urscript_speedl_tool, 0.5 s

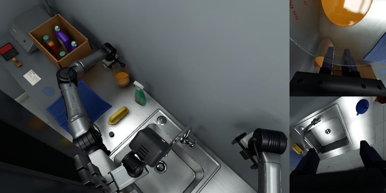R 360 836 163, 0 100 0, 51 0 -86, 94. L -257 1235 833, -7 100 6, -68 0 -74, 22. Base. Camera 1386, -2 90 43, 100 2 0

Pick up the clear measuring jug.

speedl(in_tool([0.000, 0.000, 0.000, 0.00, 0.00, 0.00]), a=5) # right
rq_move(0) # right
speedl(in_tool([-0.001, 0.001, -0.012, 0.00, 0.00, 0.00]), a=5) # left
rq_move(255) # left
set_base([0.000, 0.000, 0.000])
